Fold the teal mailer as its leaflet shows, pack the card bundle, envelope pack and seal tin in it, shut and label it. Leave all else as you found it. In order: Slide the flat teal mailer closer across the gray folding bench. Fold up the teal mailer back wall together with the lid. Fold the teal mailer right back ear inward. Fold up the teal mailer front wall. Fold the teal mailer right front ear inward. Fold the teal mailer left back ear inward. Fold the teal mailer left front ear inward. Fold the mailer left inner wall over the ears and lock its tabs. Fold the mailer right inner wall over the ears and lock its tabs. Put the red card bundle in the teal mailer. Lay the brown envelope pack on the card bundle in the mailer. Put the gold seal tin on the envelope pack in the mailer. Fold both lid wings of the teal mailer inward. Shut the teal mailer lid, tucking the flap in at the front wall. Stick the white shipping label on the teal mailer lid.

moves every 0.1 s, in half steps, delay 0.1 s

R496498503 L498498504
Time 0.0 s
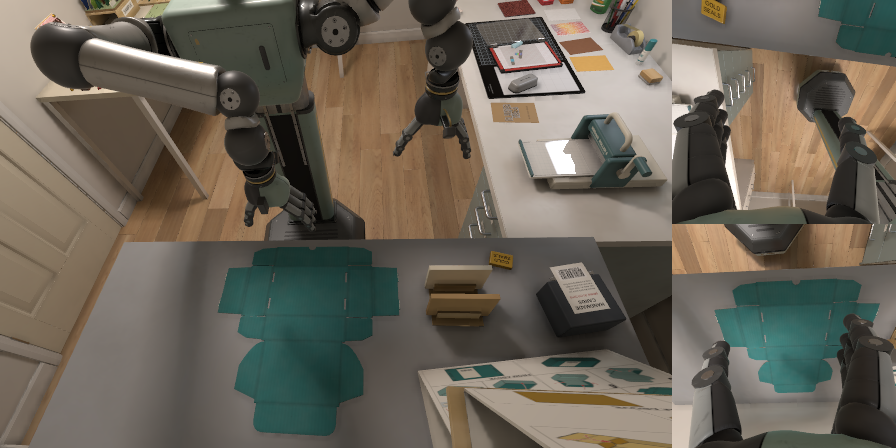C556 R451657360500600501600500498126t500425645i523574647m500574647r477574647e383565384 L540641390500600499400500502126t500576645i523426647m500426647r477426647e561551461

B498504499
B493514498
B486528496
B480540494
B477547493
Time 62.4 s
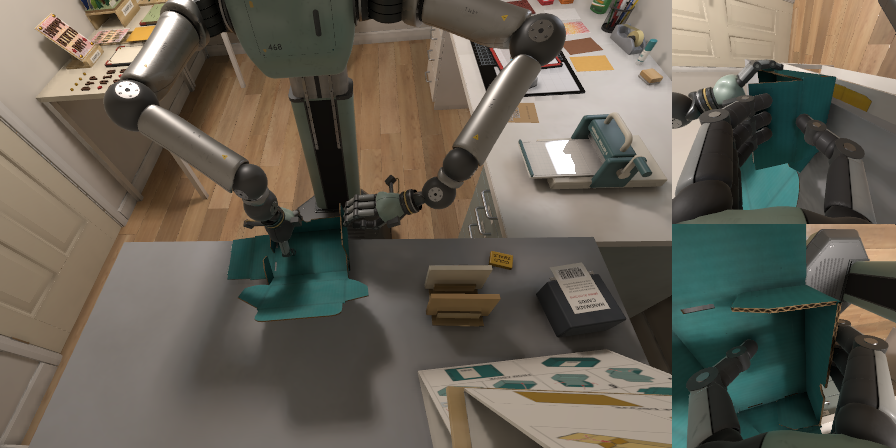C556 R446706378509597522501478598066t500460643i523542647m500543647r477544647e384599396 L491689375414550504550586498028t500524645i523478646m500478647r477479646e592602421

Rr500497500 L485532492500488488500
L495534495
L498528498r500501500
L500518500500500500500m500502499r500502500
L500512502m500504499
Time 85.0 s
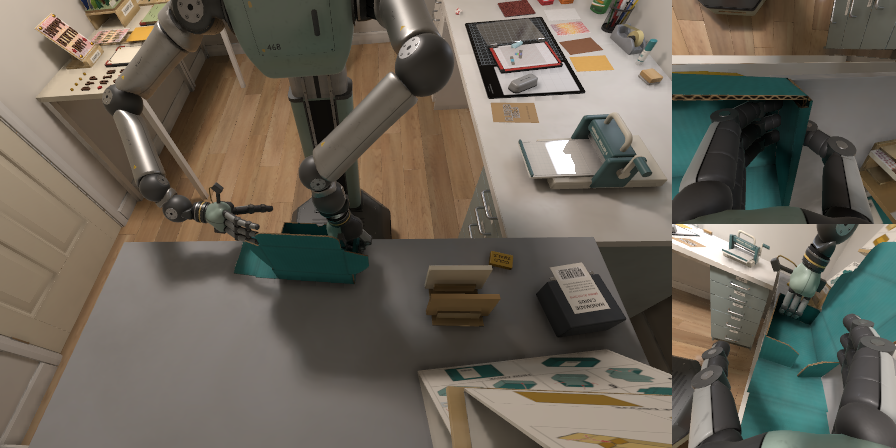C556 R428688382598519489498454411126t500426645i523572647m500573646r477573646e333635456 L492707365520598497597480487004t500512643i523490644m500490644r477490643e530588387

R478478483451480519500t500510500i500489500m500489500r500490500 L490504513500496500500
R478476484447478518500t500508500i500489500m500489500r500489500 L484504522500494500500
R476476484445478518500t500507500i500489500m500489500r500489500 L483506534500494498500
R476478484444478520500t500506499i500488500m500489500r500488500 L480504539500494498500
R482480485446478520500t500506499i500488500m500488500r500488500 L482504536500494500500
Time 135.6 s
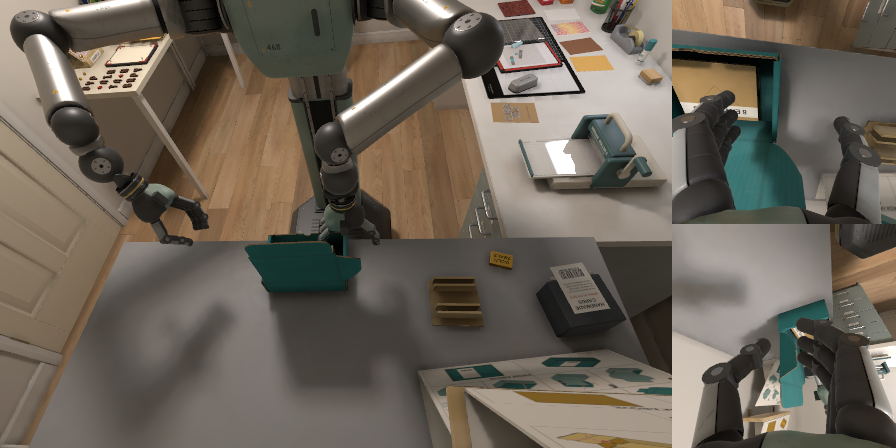C556 R395665360547586482537500593031t500475645i523523646m500523646r477523646e329579439 L492684358500600496600500497112t500569645i523439647m500439647r477440647e553583392

L635492501504508501500t500490500i500504500m500504500r500503500e586492548
L636498497502512500500t500492500i500499500m500499500r500499500e581496551
L637500493502514500500t500500501i500503500m500502500r500503500e573500552
L633500492500514500500t500502500i500501500m500500499r500501500e557500547
L633500490500514498500t500499500m500502500e554506547
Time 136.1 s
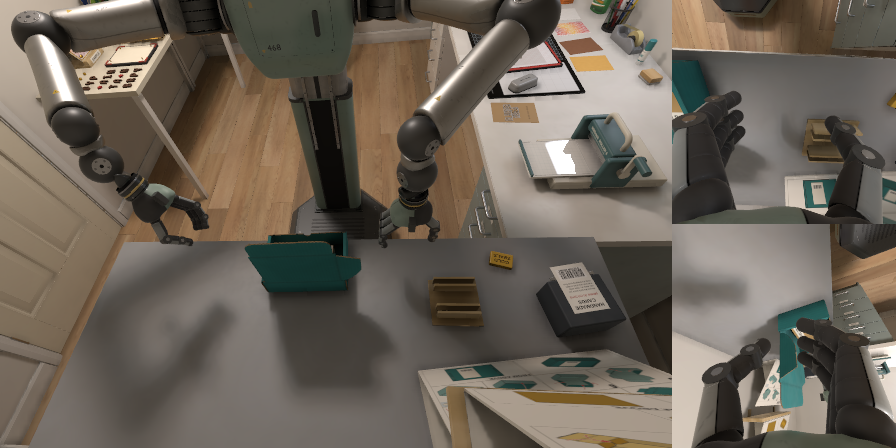C556 R395665360547586482537500593031t500475645i523523646m500523646r477523646e329580439 L533684358499600500599501487098t500560646i523445647m500445647r477445647e581581409

L635500490500516498500t500498499m500499500
L635500490498516500500t500492500i500503500m500503500r500503500
L629502490498514500500t500498499i500501500m500501500r500500499
L627508491500514500500t500499500i500500499m500501500r500501500
L612516493500514500500t500500499i500499500r500499500e510506512
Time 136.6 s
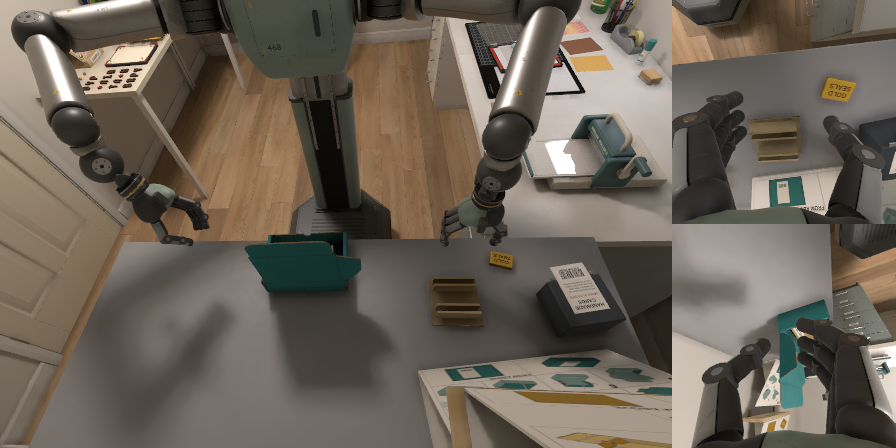C556 R395665360547587482537500593031t500475645i523523646m500523646r477523646e329579439 L567684355499600500597501475092t500556646i523447647m500446647r477447647e591583420

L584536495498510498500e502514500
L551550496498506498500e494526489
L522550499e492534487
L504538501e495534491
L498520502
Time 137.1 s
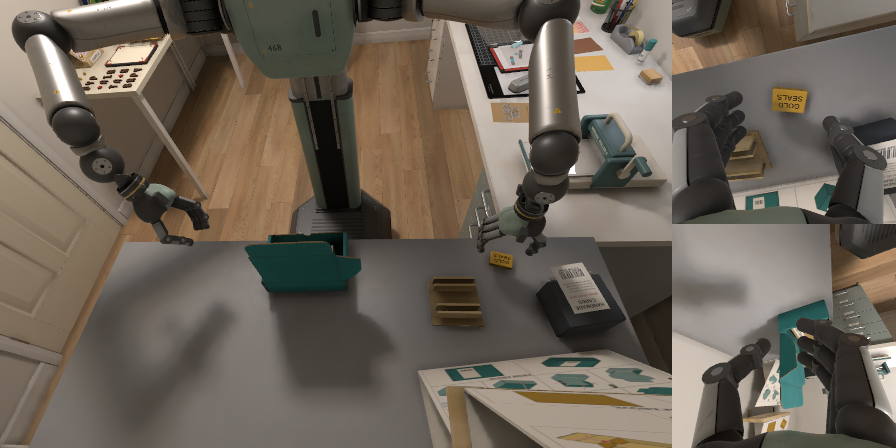C556 R395665360547587482537500593031t500475645i523523646m500523646r477523646e329579439 L587695354500600500594501467092t500556645i523446647m500446647r477446647e592589420

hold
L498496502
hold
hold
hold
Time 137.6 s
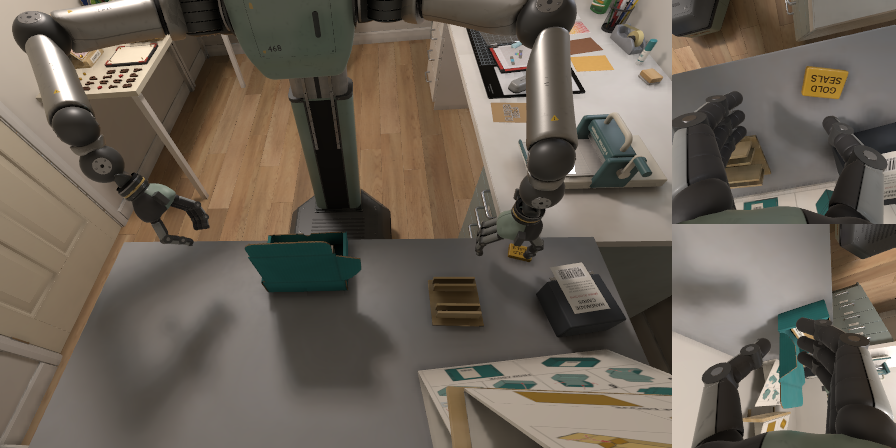C556 R395665360547587482537500593031t500475645i523523646m500523646r477523646e329580439 L587697354500600500594500467092t500556645i523446647m500446647r477446647e592591420

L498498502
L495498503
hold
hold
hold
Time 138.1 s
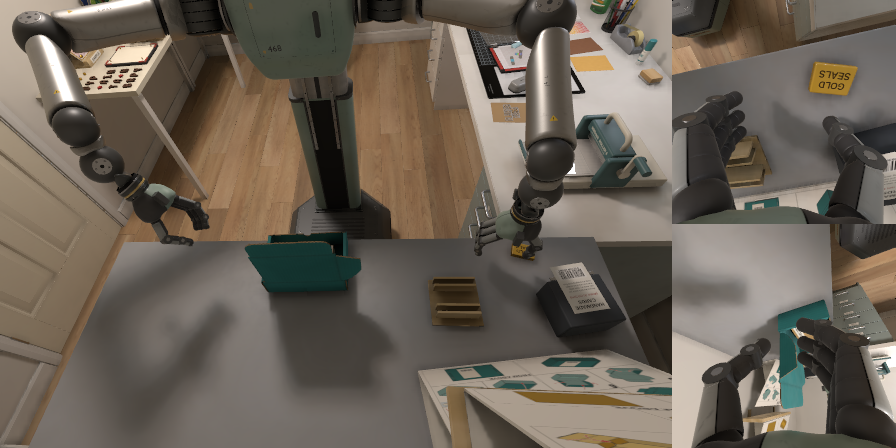C556 R395665360547587482537500593031t500475645i523523646m500523646r477523646e329580439 L586697354500600500594500467092t500556645i523446647m500446647r477446647e592591420

L515498506500502500500
L531498511500504500500
L550498518500506500500
L561498522500508500500
L555498521498506500500
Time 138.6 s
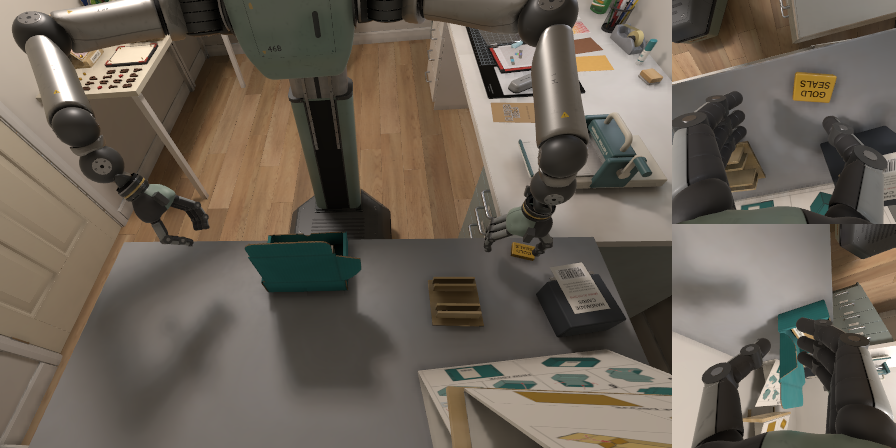C556 R395665360547587482537500593031t500475645i523523646m500523646r477523646e329580439 L594697356500600500593500464092t500556645i523446647m500446647r477446647e593591422

L540498514498504500500
L519498507
L504498503500502500500
L500498502
hold
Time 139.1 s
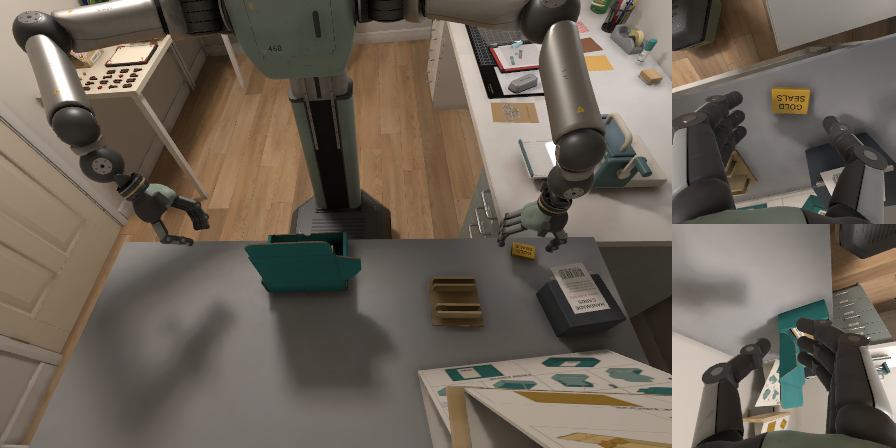C556 R395665360547587482537500593031t500475645i523523646m500523646r477523646e329580439 L602697358500600500592500461092t500556645i523446647m500446647r477446647e595592425

hold
hold
L501508504500496500500t500496500i500503500m500503500r500503500
L503520505500494500500t500492500i500506500m500507500r500507500
L506534503500494500500t500489500i500510500m500510500r500510500
L506542503500494500500t500490500i500511500m500511500r500512500
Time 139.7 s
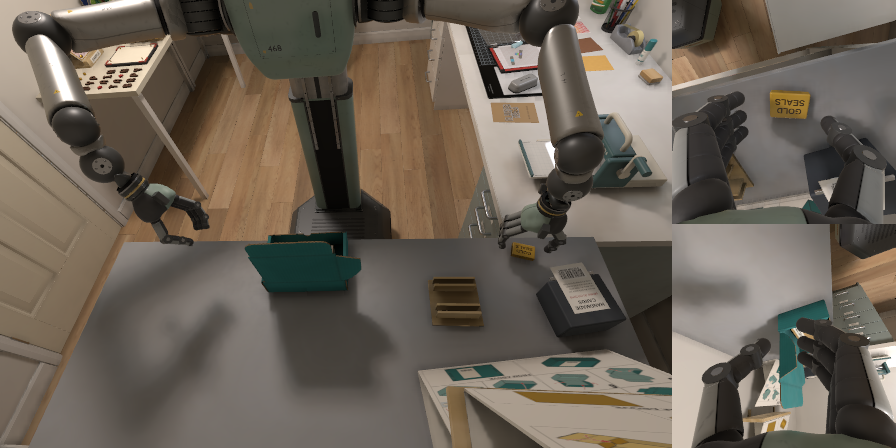C556 R395665360547587482537500593031t500475645i523523646m500523646r477523646e329580439 L602701359500600500593500463084t500552645i523449647m500450647r477450647e595593425

L504538503500494500500t500492500i500512500m500512500r500512500
L499530504i500512500m500512500r500512500
L499516504t500495500i500512500m500512500r500512500
L500508502t500494500i500511500m500511500r500510500
Lt500491500i500505500m500505500r500505500
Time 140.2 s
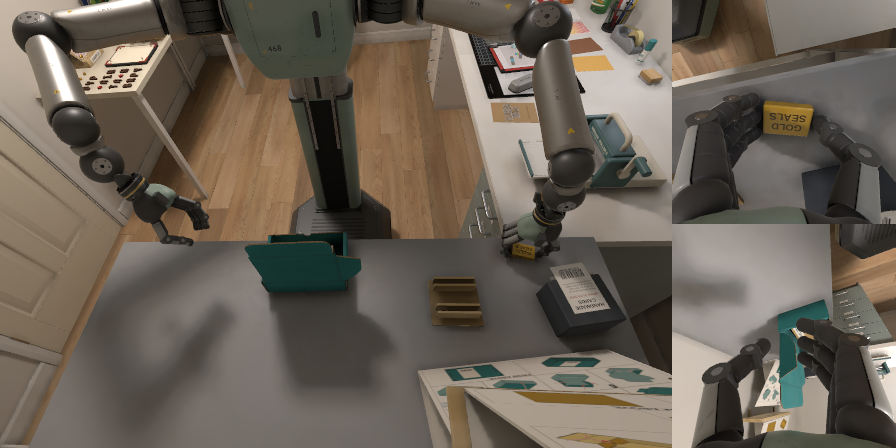C556 R395665360547587482537500593031t500475645i523523646m500523646r477523646e329580439 L603709359500600500594500466060t500543645i523465647m500466647r477467647e593597423

Lt500488500i500505500m500505500r500504500
Lt500499500i500501500m500501500r500501500
Lt500494499i500504499m500505499r500504499
Lt500489498i500507498m500508498r500508498
Lt500484497i500509498m500510498r500510498
L499504504
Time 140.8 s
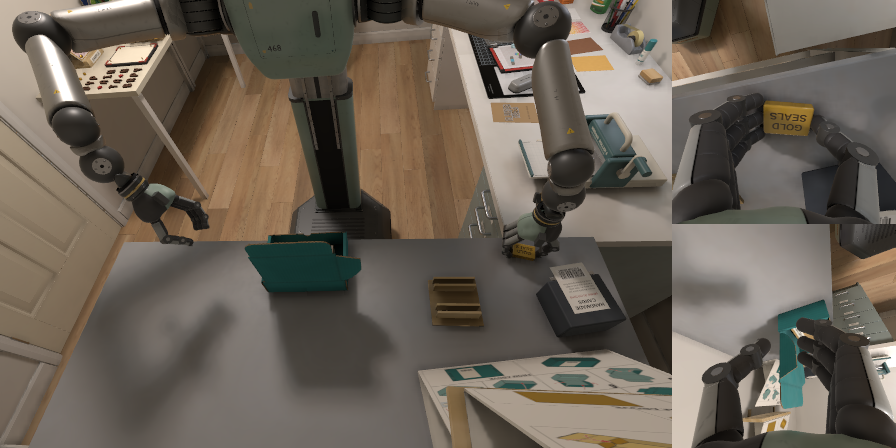C556 R395665360547587482537500593031t500475645i523523646m500523646r477523646e329580439 L603709359500600500594500466052t500540645i523470646m500470647r477471646e593597422

L497502504t500483497i500507499m500511498r500509498
L499494504r500509498
L499480504
L500460502e501476504
L497446504
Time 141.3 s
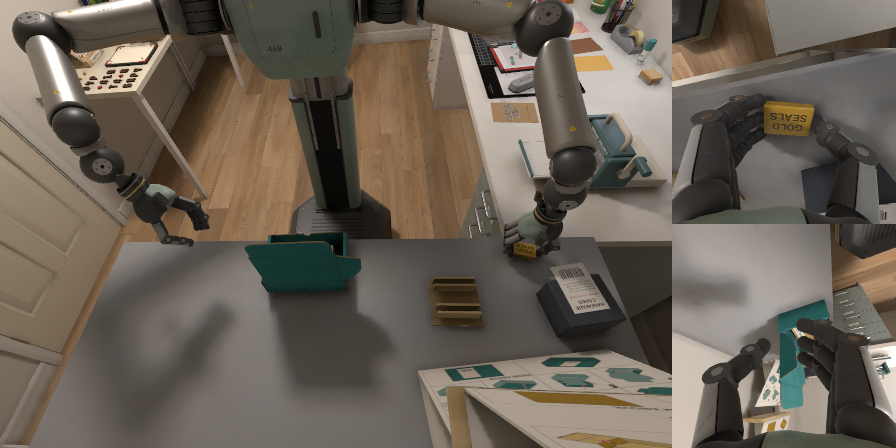C556 R395665360547587482537500593031t500475645i523523646m500523646r477523646e329580439 L603706359500600500594500466051t500539644i523471646m500471646r477472646e594597423

L497452504
L500464502
L500482502
L500494502
hold
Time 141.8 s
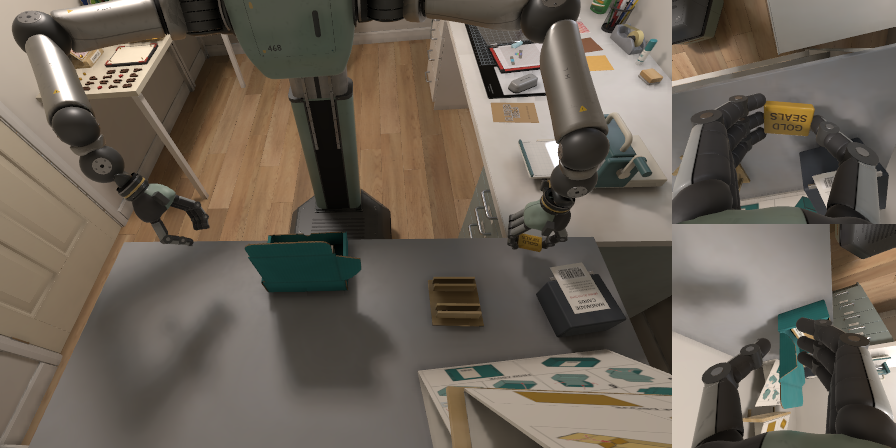C556 R395665360547587482537500593031t500475645i523523646m500523646r477523646e329580439 L603697359500600500594500466051t500539644i523471646m500471646r477472646e596591426

hold
L500482502
L495464503
L483448503
L467444503500498500500
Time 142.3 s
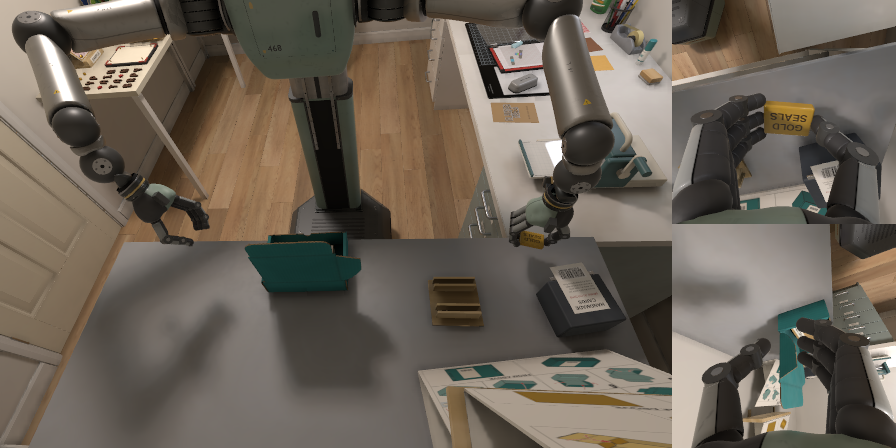C556 R395665360547587482537500593031t500475645i523523646m500523646r477523646e329580439 L603693359500600500594500466051t500539644i523471646m500471646r477472646e596590427

L435454502500494500500
L406472504500490498500
L384482502500488498500
L374492503502488500500e477490466
L372496505502488500500
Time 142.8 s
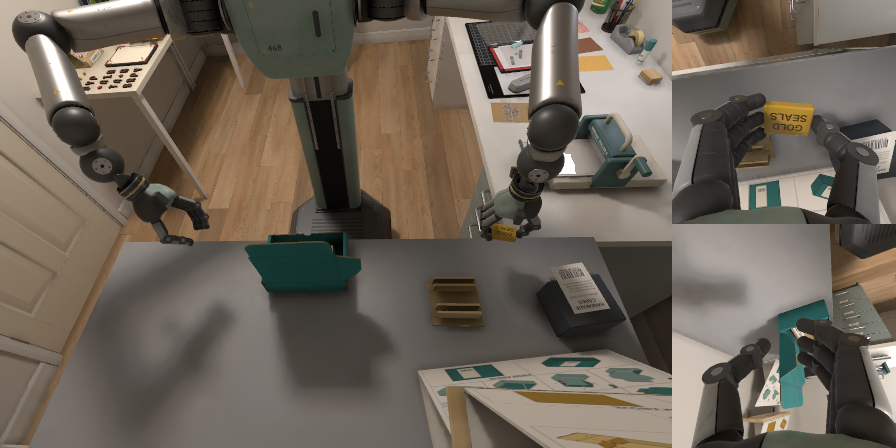C556 R395665360547587482537500593031t500475645i523523646m500523646r477523646e329580439 L580684359500600500597500474051t500539644i523471646m500471646r477472646e597587427

L370496504500488500500
L373498507500488500500
L370496504500488502500
L370498504500488502500e446496441
L372498503500488500500e431484435
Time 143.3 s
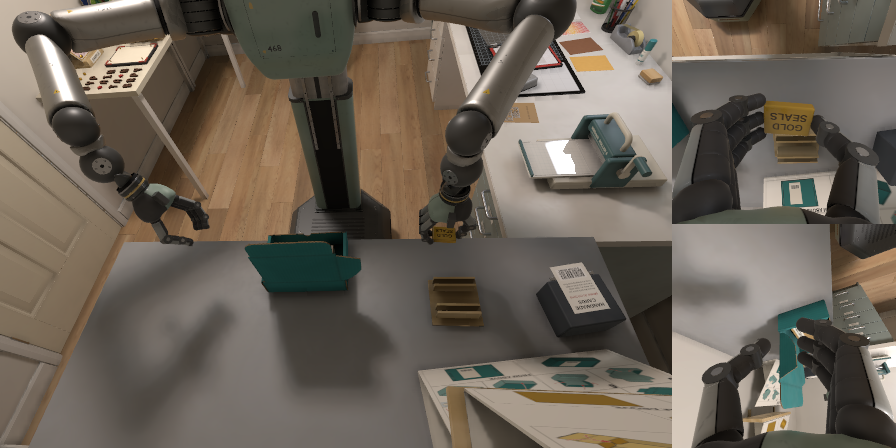C556 R395665360547587482537500593031t500475645i523523646m500523646r477523646e329580439 L544684359500600500599500485051t500539644i523471646m500471646r477472646e587586416

L372498505502488500500e425482436
L372496505502488500500e420492439
L372496503500490502500e415500444
L372500501500492502500e405506445
L373504499500494500500e398500450
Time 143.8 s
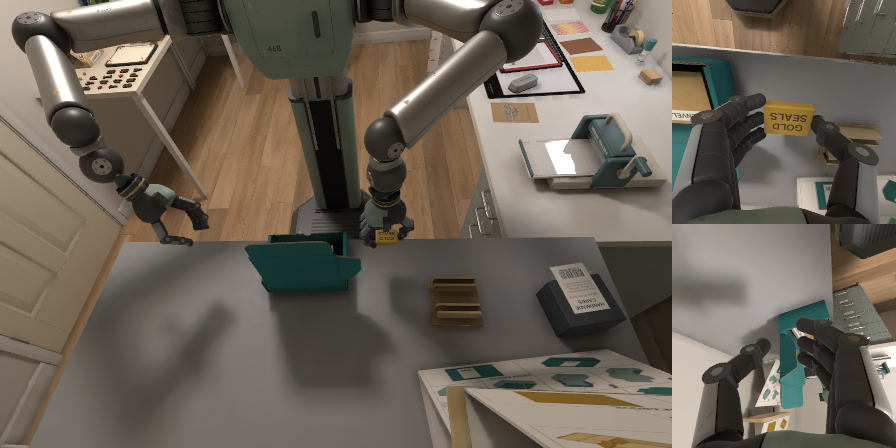C556 R395665360547587482537500593031t500475645i523523646m500523646r477523646e329580439 L508684360500600500600500495051t500539644i523471646m500471646r477472646e567583399

L371508496e384494454
L375510495500498500500e384500464
L378510493
L397524496
L413534497
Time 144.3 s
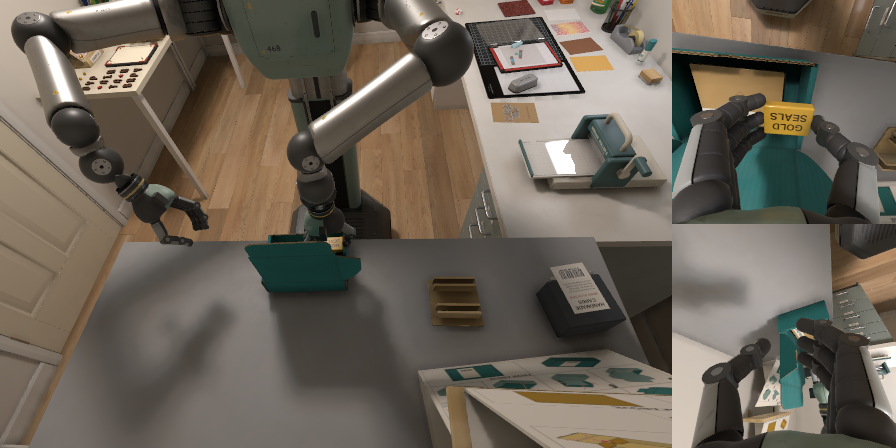C556 R395665360547586482537500593031t500475645i523523646m500523646r477523646e329580439 L470688358500600500600500498051t500539644i523471646m500471646r477472646e531585387

L444546497
L466552499
L486546500
L496536501
L502524502
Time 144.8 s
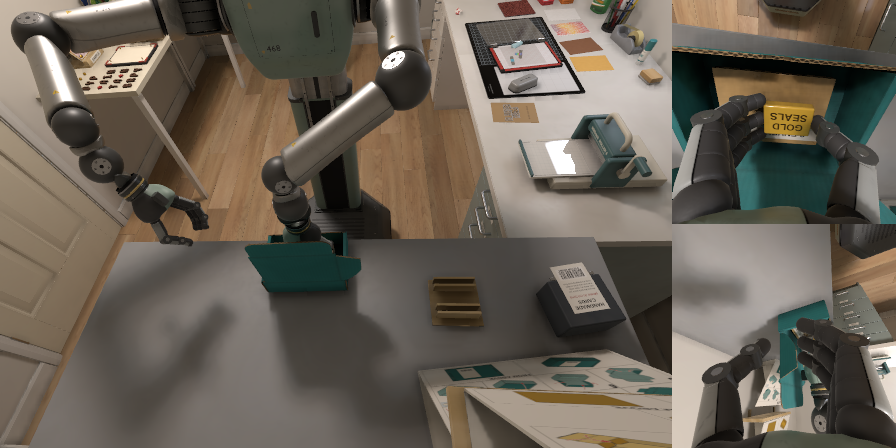C556 R395665360547587482537500593031t500475645i523523646m500523646r477523646e329580439 L461699357500600500600500498051t500539644i523471646m500471646r477472646e521593387

L502514502
hold
L502500502
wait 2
Lt500491499i500503499m500505499r500504499
Lt500501500i500501500m500501500r500501500
Li500499500m500499500r500499500
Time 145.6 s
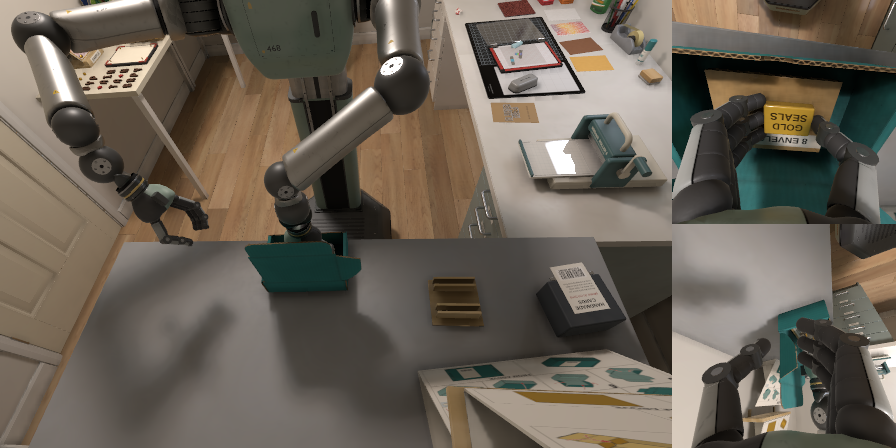C556 R395665360547586482537500593031t500475645i523523646m500523646r477523646e329580439 L461702357500600500600500498051t500539644i523471646m500471646r477472646e520596387

Li500499500
Lt500499500i500498500m500498500r500498500
Lt500501500i500498500m500498500r500498500
Lt500504500i500495500m500493500r500493500
Lt500507500i500489500m500486500r500486500
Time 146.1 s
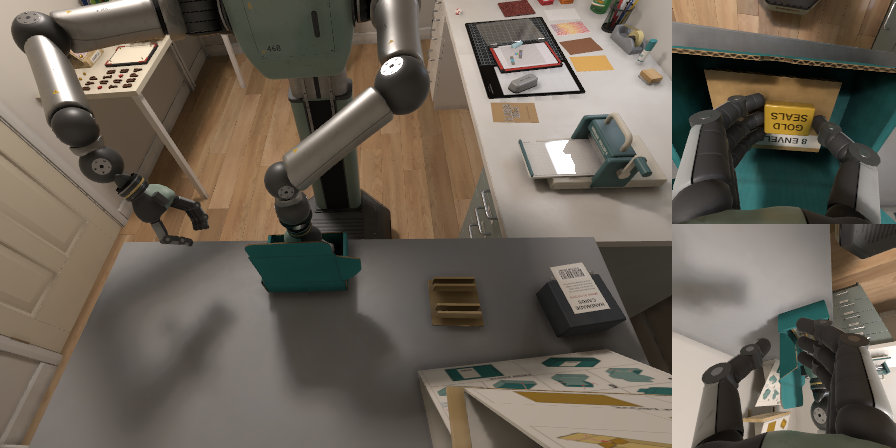C556 R395665360547586482537500593031t500475645i523523646m500523646r477523646e329580439 L461702357500600500600500498054t500542644i523469646m500470646r477471646e520596387

Lm500484500r500483500
Lt500503500m500486500r500484500
Lt500499500m500490500r500489500
hold
Lt500497500m500498500
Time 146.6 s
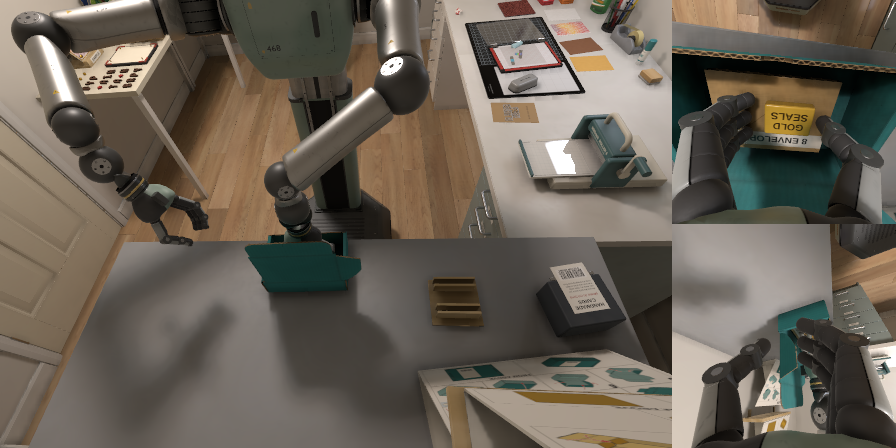C556 R395665360547586482537500593031t500475645i523523646m500523646r477523646e329580439 L461702357500600500600500498076t500547645i523459646m500453646r477453646e520596387

Lt500497500m500501500r500500501
L504492503m500502500r500502500
L504480503m500503500r500503500e496486497
L504468503m500505500r500505500e500478498
L503458505m500505500r500505500e504476501
